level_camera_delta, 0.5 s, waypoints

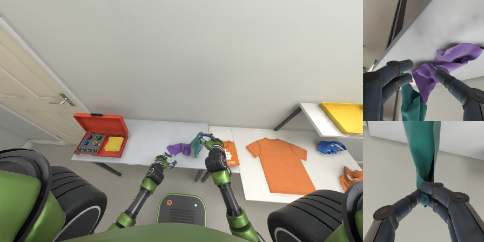R 132 659 372, -38 50 78, -90 0 -44, 0, tips 0 -5 146, 12 3 147, -12 3 147. L -68 871 293, 51 77 39, -54 -7 84, 32, tips 0 25 145, 12 -24 146, -12 -24 146. Base. Camera 951, 0 81 59, 100 0 0

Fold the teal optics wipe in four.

R502440520t500522488i500482490m500482490 L466492474507476487501t500500500i500500500m500500500 B500500500
